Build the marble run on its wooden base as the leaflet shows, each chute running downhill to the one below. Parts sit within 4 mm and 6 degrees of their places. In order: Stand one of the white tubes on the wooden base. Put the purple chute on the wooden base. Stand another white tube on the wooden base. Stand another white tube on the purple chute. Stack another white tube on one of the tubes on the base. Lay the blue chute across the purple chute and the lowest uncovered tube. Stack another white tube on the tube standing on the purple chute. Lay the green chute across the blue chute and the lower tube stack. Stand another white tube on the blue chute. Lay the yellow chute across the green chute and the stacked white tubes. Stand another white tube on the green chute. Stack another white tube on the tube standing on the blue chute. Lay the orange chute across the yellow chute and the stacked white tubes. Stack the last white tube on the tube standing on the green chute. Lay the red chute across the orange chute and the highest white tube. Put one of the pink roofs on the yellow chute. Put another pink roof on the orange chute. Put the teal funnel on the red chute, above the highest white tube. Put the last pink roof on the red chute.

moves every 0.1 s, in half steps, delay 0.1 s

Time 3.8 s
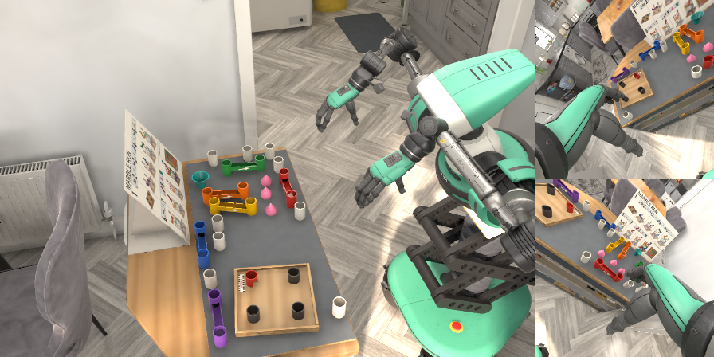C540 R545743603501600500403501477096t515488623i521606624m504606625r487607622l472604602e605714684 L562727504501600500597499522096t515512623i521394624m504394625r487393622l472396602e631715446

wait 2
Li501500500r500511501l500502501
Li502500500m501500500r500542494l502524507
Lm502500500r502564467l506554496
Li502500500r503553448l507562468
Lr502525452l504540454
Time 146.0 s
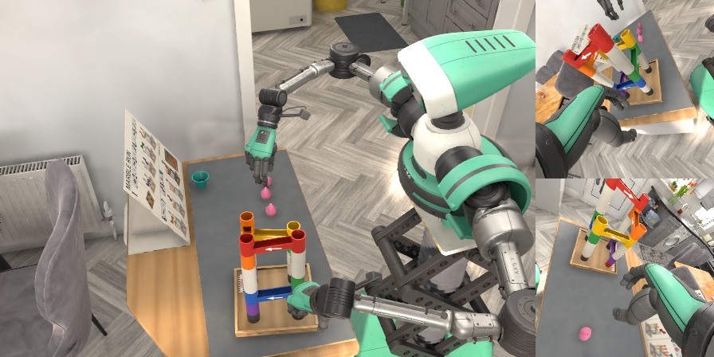C540 R488747551500600499463499407046t515516624i524577625m506577626r490540566l478539559e553702636 L514751429499600501551501414046t515484624i524423625m507423625r490460566l478461560e605704390

R493552605502518499500
R495554604502518499500
R495554604500518500500
R495556604500518500500
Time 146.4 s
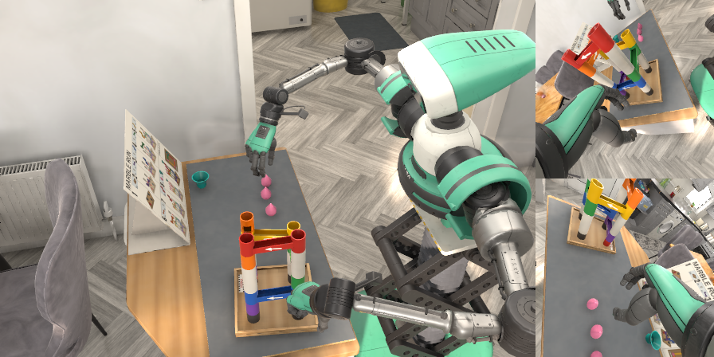C540 R487758572501600499451499413046t515516624i524577625m506577626r490540566l478539559e566701641 L514751429499600501551501414046t515484624i524423625m507423625r490460566l478461560e605704390

R494558602502518499500
R495560599502518499500
R495558593502516499500
R497554580502512499500
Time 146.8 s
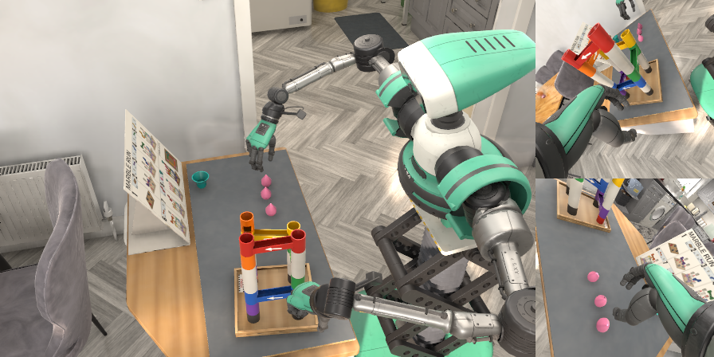C540 R485770592501600499441500419046t515516624i524577625m506577626r490540566l478539559e572700643 L513751429499600501551501414046t515484624i524423625m507423625r490460566l478461560e605704390

R497548563
R497538539501504502500
R499526520
R499512504
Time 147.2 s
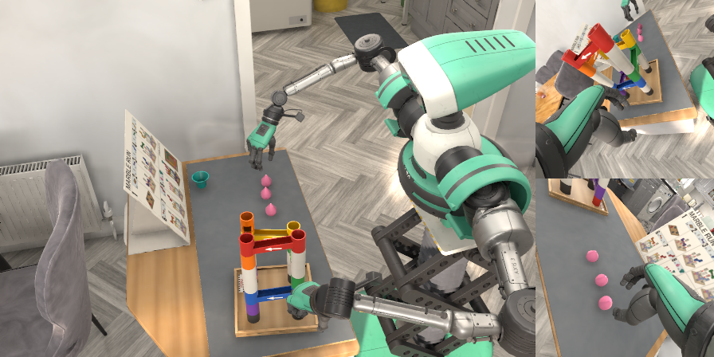C540 R484779602501600499438500422046t515516624i524577625m506577626r490540566l478539559e573700643 L513751429499600500551501414046t515484624i524423625m507423625r490460566l478461560e605704390

hold
hold
hold
R501516497
R502536495499500498500
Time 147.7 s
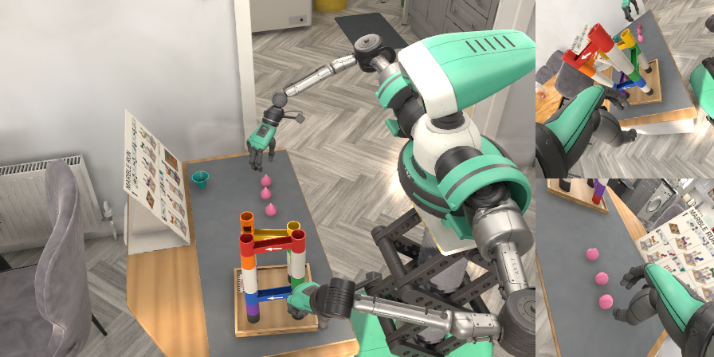C540 R484779601500600500438500422046t515516624i524577625m506577626r490540566l478539559e572701643 L513751429499600500551501414046t515484624i524423625m507423625r490460566l478461560e605704390

R504556494
R503564497
R502564499
R500552500t500503500i500498500m500497500
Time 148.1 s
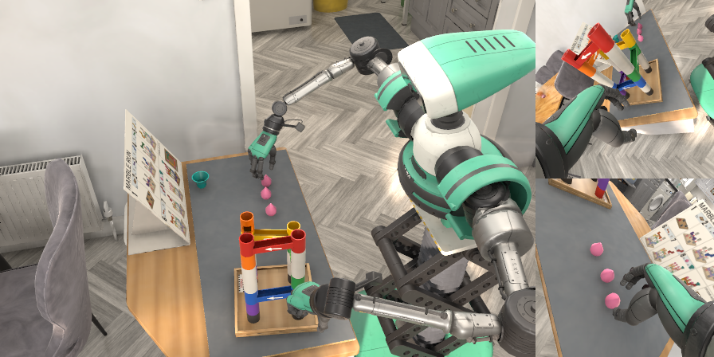C540 R485791600502600499438500421046t515516624i524577625m506577626r490540566l478539559e568704642 L513751429499600500551501414046t515484624i524423625m507423625r490460566l478461560e605704390

R500536500t500505500i500496500m500494500
R501522502t500505500i500496500
Rt500504500i500496500m500494500
Rt500504500i500496500m500494500
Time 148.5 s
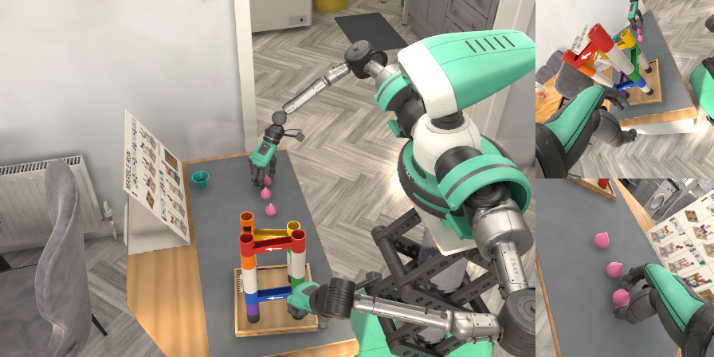C540 R485798601501600499438500422037t515520624i524573625m506572626r490540566l478539559e566705641 L513751429499600500551501414046t515484624i524423625m507423625r490460566l478461560e605704390

R500500500t500504500i500496500m500494500
Rt500504500i500496500m500494500
Rt500499500i500496500m500499499
Ri500496500m500500499
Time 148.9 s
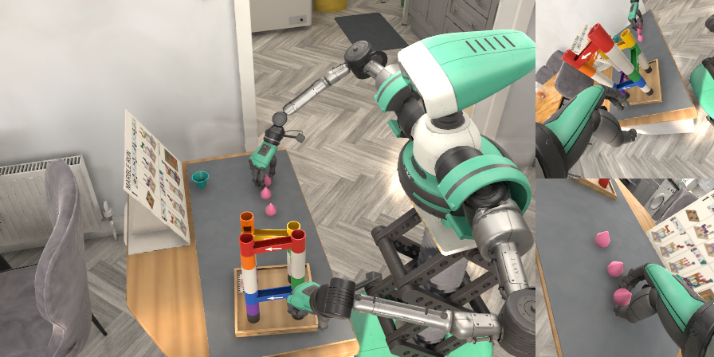C540 R485798600501600499438500422031t515522625i524568625m506567626r490540566l478539559e566705641 L514751429499600501551501414046t515484624i524423625m507423625r490460566l478461560e605704390

Ri500496500
R500500500t500506499i500499500m500497499
Rt501516497i499496499m500492498r500500498l501500499
Rt502524494i499492497m500489496r500500497l501500497
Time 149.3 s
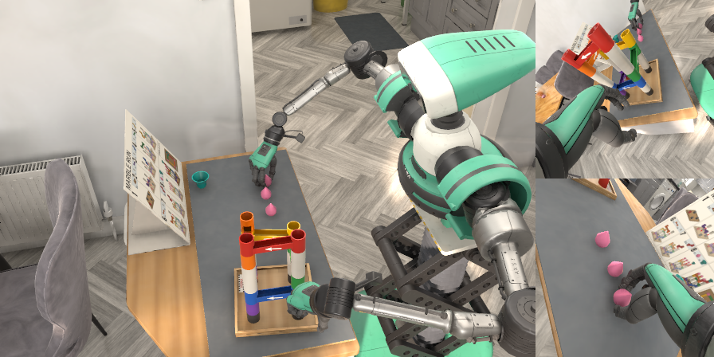C540 R485798600501600499438500422029t515522624i524567625m506567625r490540566l478539559e566705641 L514751429499600500551501414046t515484624i524423625m507423625r490460566l478461560e605704390

R500498500t501519496i499492498m500491497
R500488500i499491498m499490497r500500497
R501474496r500500497l501500498
R505454477t501518495l501501498
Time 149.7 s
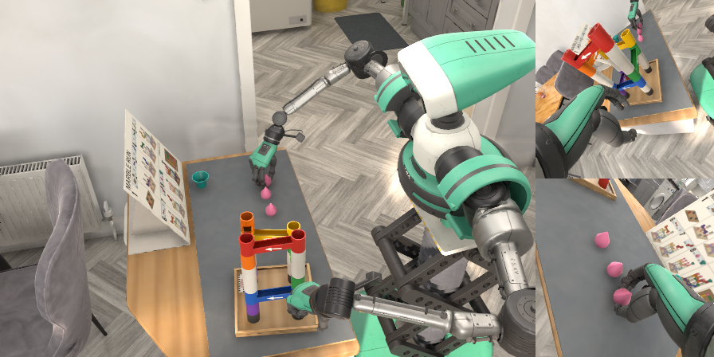C540 R485796600501600499438500422028t515524624i524566625m506566625r490540562l479539556e567705641 L513751429499600500551501414046t515484624i524423625m507423625r490460566l478461560e605704390

R508442452r500500497l500501498
R514434431l500500498
R515432416t501520495i498491497m500490496r500501497l500500498
R517434411t501522494i498490497m500488495l500501498
